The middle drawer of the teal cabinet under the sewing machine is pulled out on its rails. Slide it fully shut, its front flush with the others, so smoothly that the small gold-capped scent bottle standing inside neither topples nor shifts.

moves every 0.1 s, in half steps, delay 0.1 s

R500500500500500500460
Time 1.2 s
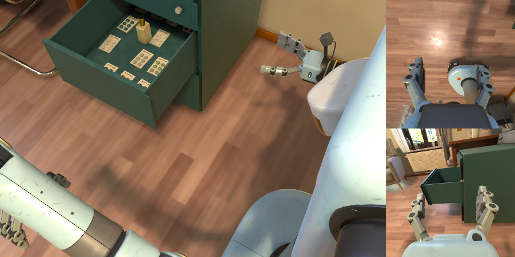C560 R548695419412507547547508588104e641633357 L426671304500600500552500585104e490641264

R489504497499500498460
R470512490499500496460
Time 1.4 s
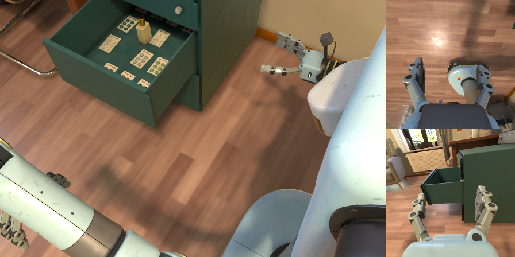C560 R548695419412507547547508588096e641633357 L426671304500600500552500585104e490641264

R447522482500498494460
R427532478500498492460
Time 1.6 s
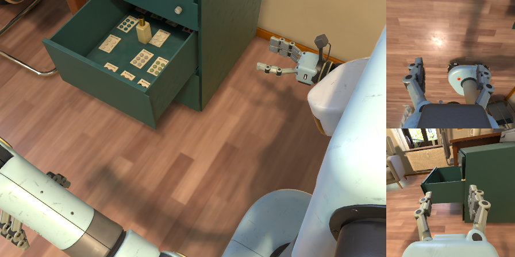C560 R544696418412509547547507588070e639634356 L426671304500600500552500585104e490641264

R411540474497496488463
R402542470496496487500
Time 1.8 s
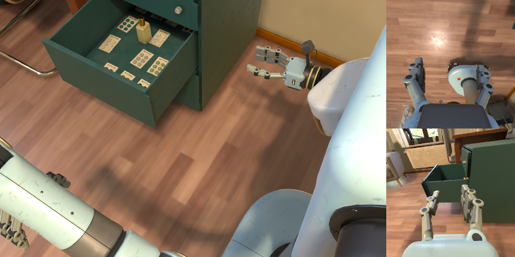C560 R538699416412511546547506588048e634638353 L426671304500600500552500585104e490641264

R399544469496496487500
R397544468496496487500
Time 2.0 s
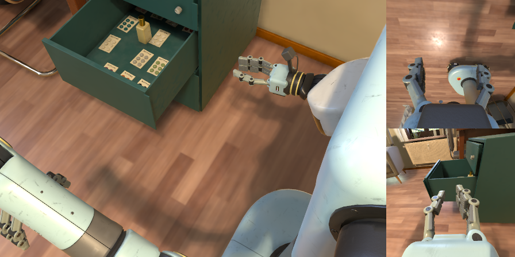C560 R525705413412516545546505589026e626643350 L426671304500600500552500585104e490641264

R397544468498496486500
R397542468497496484500
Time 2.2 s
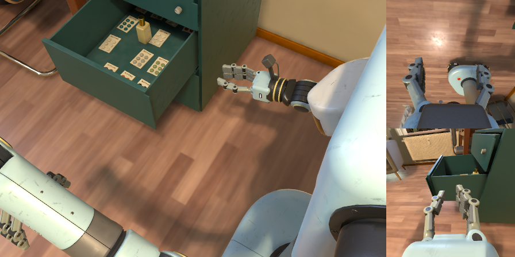C560 R517708410412519544545504589026e617647348 L426671304500600500552500585104e490641264

R397542468496494485500
R395540468496494485500
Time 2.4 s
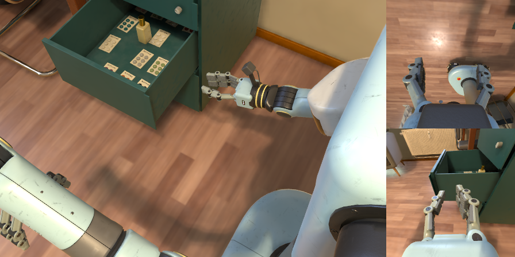C560 R504714406413525543544502590026e607650346 L426671304500600500552500585104e490641264

R401538468496494487500
R410534470496496487500
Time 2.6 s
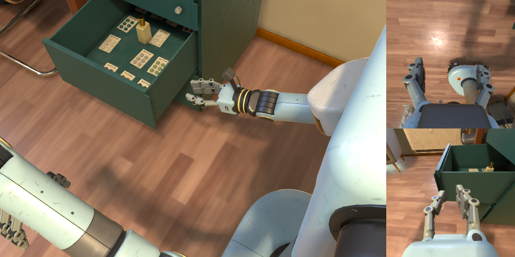C560 R495717404413529541543501590026e597651345 L426671304500600500552500585104e490641264

R424530474496496487500
R436524479497496488500
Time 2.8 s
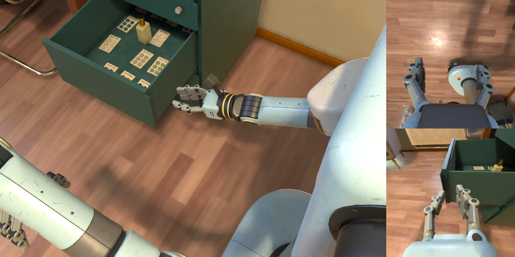C560 R484721401415534539542500591026e588652345 L426671304500600500552500585104e490641264

R451520483498496492500
R465514487496498495500
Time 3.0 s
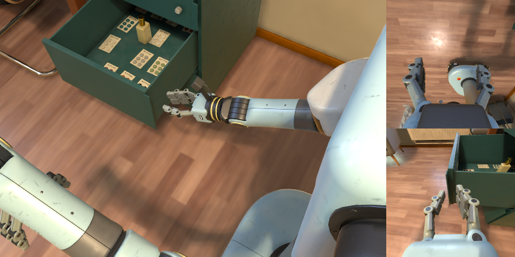C560 R477724399415537538541500591026e581651346 L426671304500600500552500585104e490641264

R479508494
R489504497499498498500
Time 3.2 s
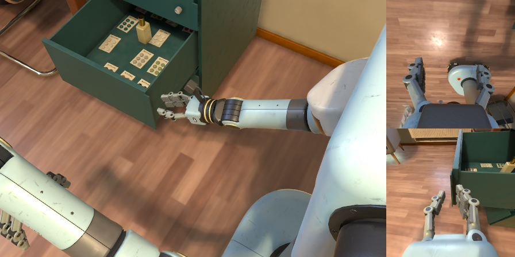C560 R474725398416539537540500592026e576651347 L426671304500600500552500585104e490641264

hold
hold
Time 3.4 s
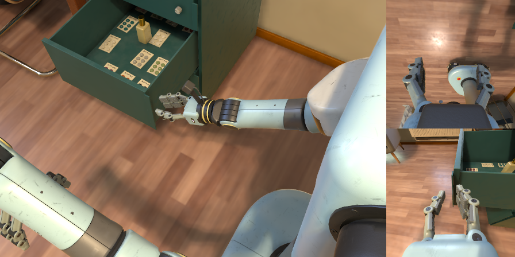C560 R473725397416539536540500592026e575650347 L426671304500600500552500585104e490641264

hold
R488500503
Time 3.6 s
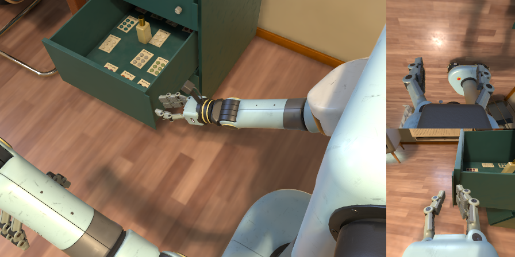C560 R473725397416539536539500592026e574650347 L426671304500600500552500585104e490641264

R476500509
R467498514
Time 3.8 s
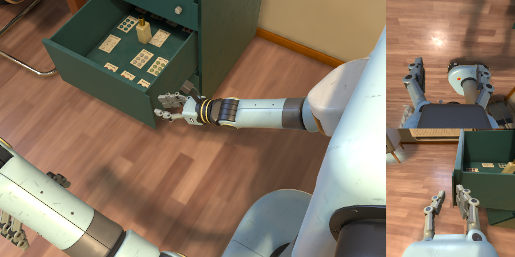C560 R473725398416539536539500592026e574650348 L426671304500600500552500585104e490641264

R467498516
R471498515
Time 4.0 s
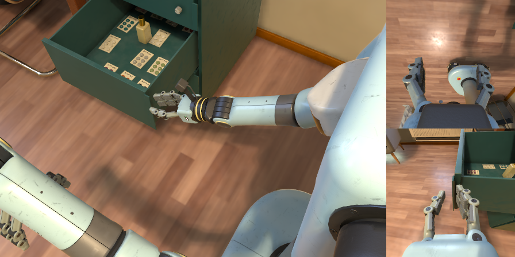C560 R468725400415539536539500592026e570649350 L426671304500600500552500585104e490641264

R479500512
R489500505
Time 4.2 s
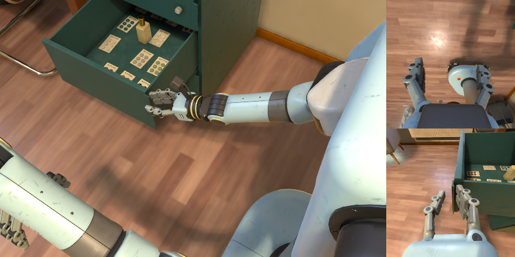C560 R466725401415539536540500592026e566648352 L426671304500600500552500585104e490641264

R494498502
hold
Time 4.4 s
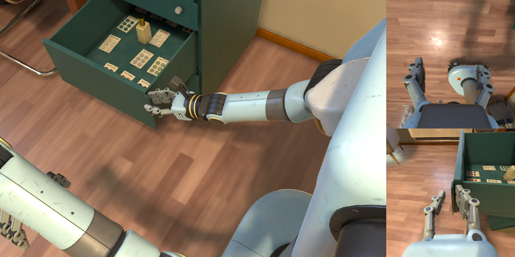C560 R465725402416539537540500592025e564648353 L426671304500600500552500585104e490641264

R494498502500500500474
hold
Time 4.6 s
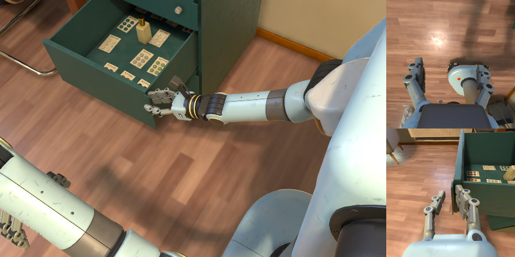C560 R465725402416539537540500592025e564648353 L426671304500600500552500585104e490641264

hold
hold
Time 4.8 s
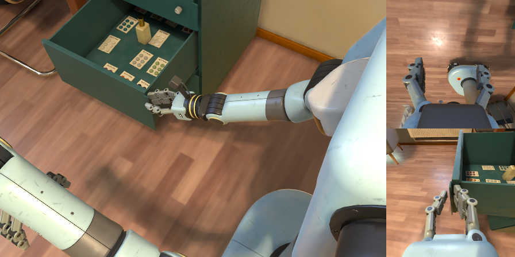C560 R465725402416539537540500592009e564648353 L426671304500600500552500585104e490641264

hold
hold
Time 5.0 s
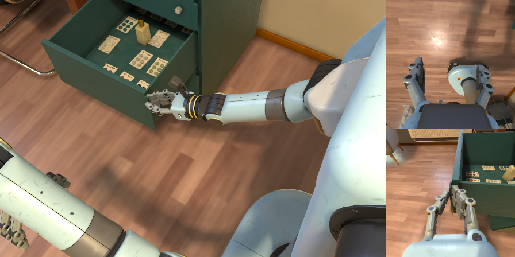C560 R465725401416539537540501592005e564648353 L426671304500600500552500585104e490641264

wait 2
R501498510501500498500
R508498519501502498500
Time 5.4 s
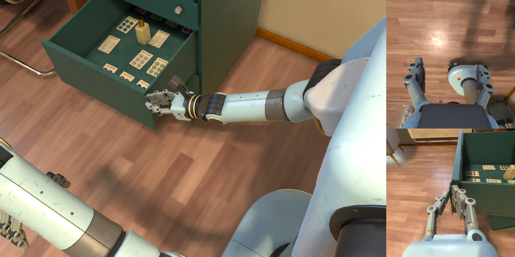C560 R465725401416539537540501591005e564648353 L426671304500600500552500585104e490641264

R516500533503504497500
R521500542503506497500
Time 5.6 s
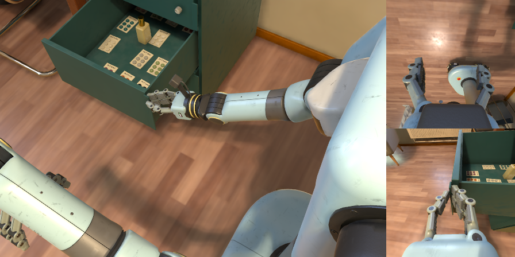C560 R466725403416539537541502591005e565648354 L426671304500600500552500585104e490641264

R529500556503508497500
R536500567503510497500 L500500500
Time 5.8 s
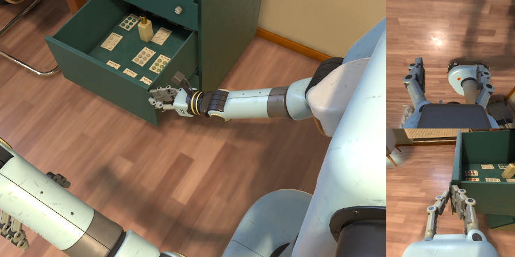C560 R468725406417540539543502590005e566648355 L426671304500600500552500585104e490641264

R541500576503512497500
R544500581501512498500
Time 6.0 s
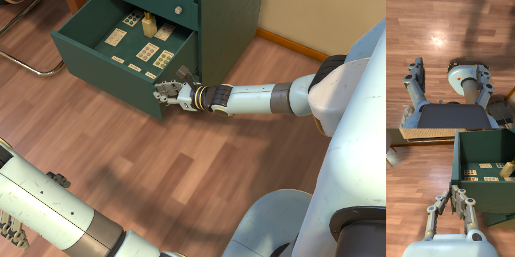C560 R470725410418540541546502589005e568648357 L426671304500600500552500585104e490641264

R545500585501514498500
R546500587501514498500
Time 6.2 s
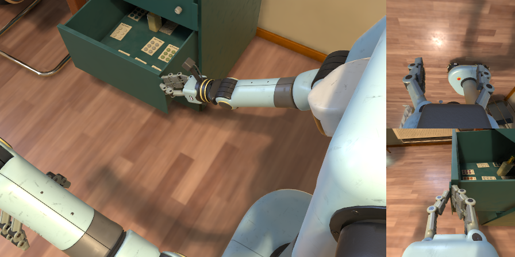C560 R476725419421540545550501587004e570648360 L426671304500600500552500585104e490641264

R545500585499516496500
R545500585497516497500
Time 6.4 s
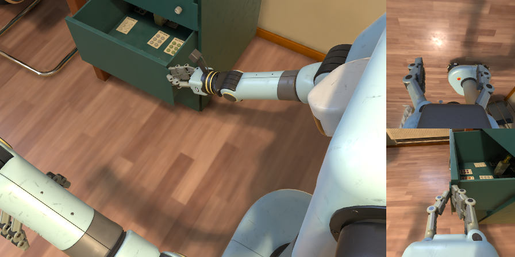C560 R481725427423540549554500584004e571648364 L426671304500600500552500585104e490641264

R545500583498516499500
R542500581498514499500
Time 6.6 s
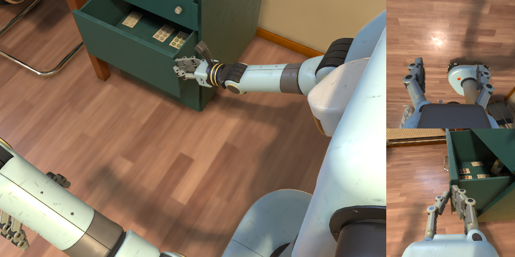C560 R485725433425541552557499582005e573647367 L426671304500600500552500585104e490641264

R538500572498514499500
R533500563496512499500
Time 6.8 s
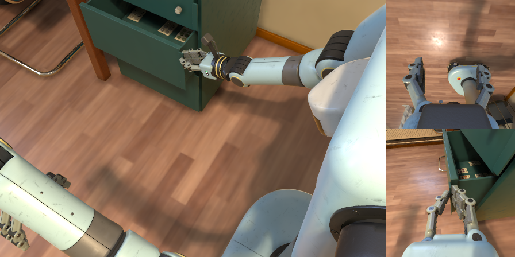C560 R491725443428541556562499579005e573646371 L426671304500600500552500585104e490641264

R526500553496510499500
R521500542498510499500
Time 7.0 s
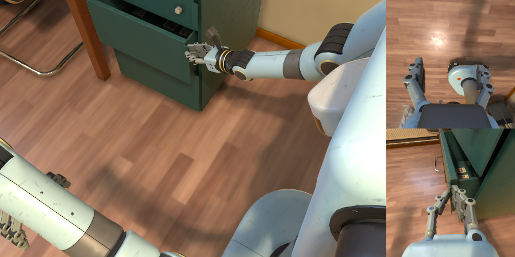C560 R494725449431542559565499576005e572645375 L426671304500600500552500585104e490641264

R513500530
R506500519
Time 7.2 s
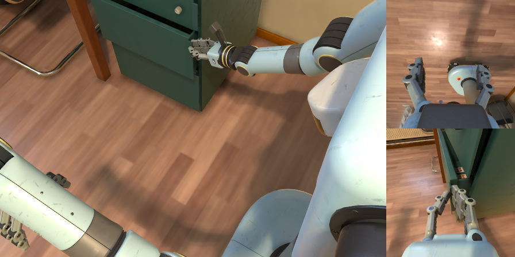C560 R497725453432542561567499575005e572644377 L426671304500600500552500585104e490641264

R502500514
R501500512
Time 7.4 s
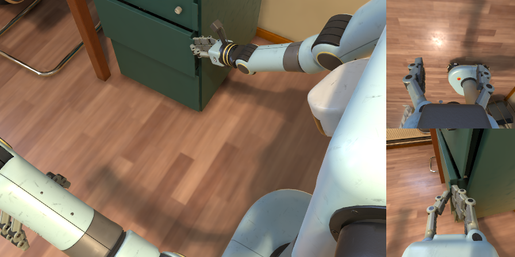C560 R498725455433542561567499574005e571643378 L426671304500600500552500585104e490641264

R501500510
R501500510
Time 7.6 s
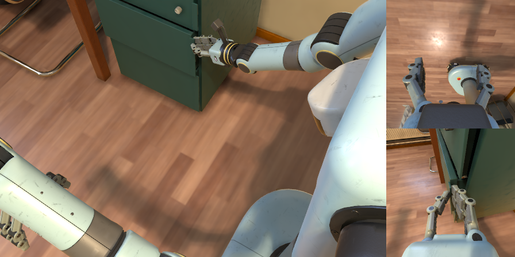C560 R498725456433542561567499574005e571643379 L426671304500600500552500585104e490641264

hold
R500502508
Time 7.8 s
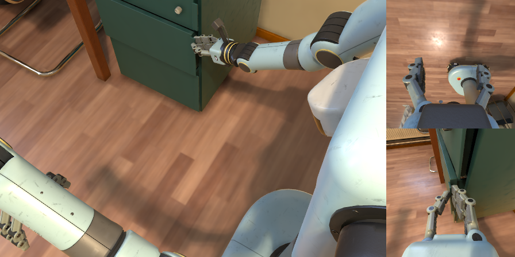C560 R499725456433542561567499574005e571642379 L426671304500600500552500585104e490641264

R500502508
R501502510
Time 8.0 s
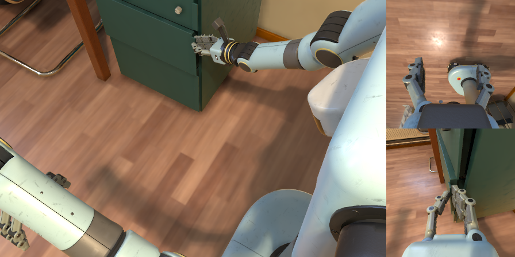C560 R499725457433542562567499574005e571642380 L426671304500600500552500585104e490641264

R500502508
R501502510
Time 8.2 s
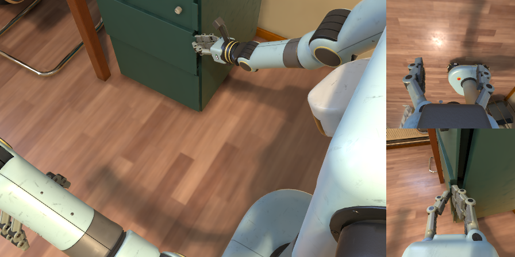C560 R499725457433542562567499574005e570642380 L426671304500600500552500585104e490641264

R501502512
R502502514
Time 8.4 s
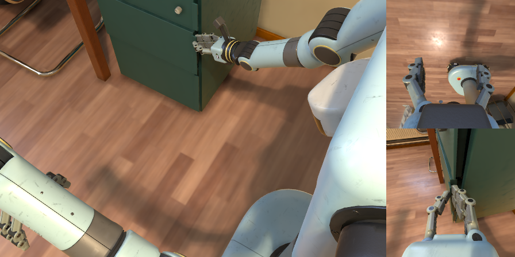C560 R500725458433542562567499574005e570641381 L426671304500600500552500585104e490641264

R501502512
R501502510
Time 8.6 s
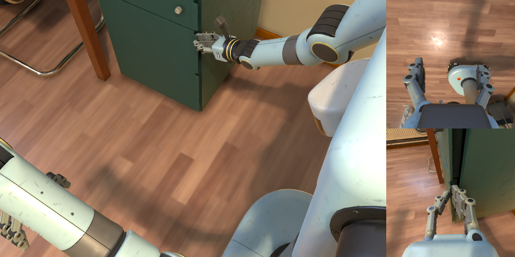C560 R500725459433542562568499574005e569640382 L426671304500600500552500585104e490641264

R501502510
R501502512
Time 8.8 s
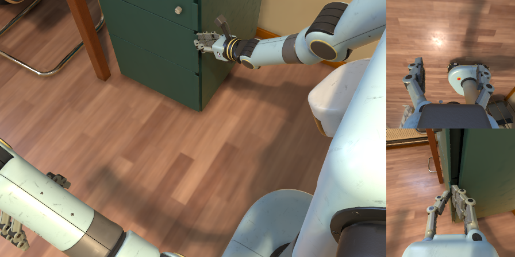C560 R501725460433542561567499574005e568640383 L426671304500600500552500585104e490641264

hold
hold
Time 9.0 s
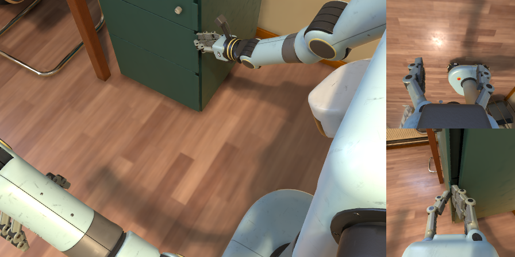C560 R501725460433542561567499574005e567639383 L426671303500600500552500585104e490641264

R498502507498504499510
R496500501498504499507
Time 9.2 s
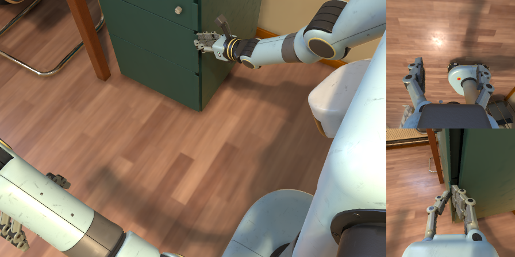C560 R501725460433542561567499574005e567639384 L426671304500600500552500585104e490641264

R501502496
R509498487
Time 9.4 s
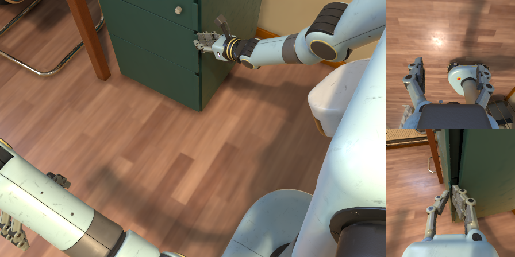C560 R501725460433542562568499574011e569640382 L426671304500600500552500585104e490641264

R527498478
R540496467500500500540
